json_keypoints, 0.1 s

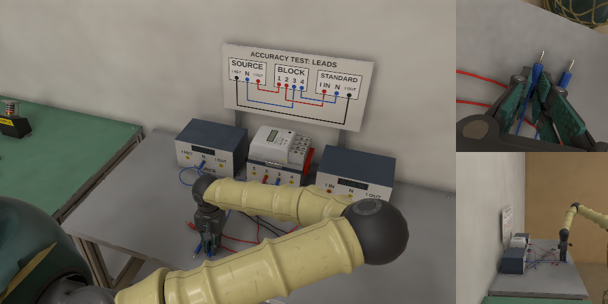R 512 -212 22, 0 0 -100, -8 100 0, 12. Base. Camera -144 -604 975, 71 35 -61, 42 -91 -4
{"arm": {"points": [512.6, -212.6, 141.7, 513.5, -228.2, 21.7, 510.8, -196.0, 21.8]}, "base": [0.0, 0.0, 0.000]}

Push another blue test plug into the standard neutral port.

{"arm": {"points": [513.0, -212.5, 142.5, 513.7, -225.1, 22.5, 511.5, -198.7, 22.6]}, "base": [0.1, 0.0, 0.000]}
